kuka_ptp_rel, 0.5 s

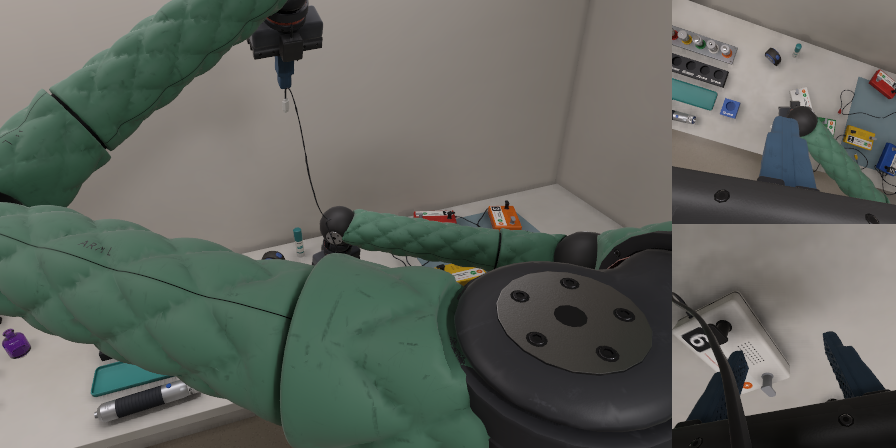R joints 51 0 -65 70 35 -84 41, 840 227 76, 24 8 -97, -31 95 0, 68. L joints 91 56 -65 118 75 -100 -118, 746 294 626, 49 4 -87, 10 -100 1, 0. Torso joints 847. Camera -66 406 845, 82 -18 -54, -26 -96 -8

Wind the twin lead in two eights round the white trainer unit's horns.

R: PTP_REL {A1 0.05, A2 2.33, A3 -0.01, A4 -4.49, A5 2.56, A6 8.61, A7 -14.66}
R: GRIP(102.4)
L: PTP_REL {A1 -0.05, A2 0.16, A3 0.08, A4 0.00, A5 0.06, A6 0.10, A7 -0.12}
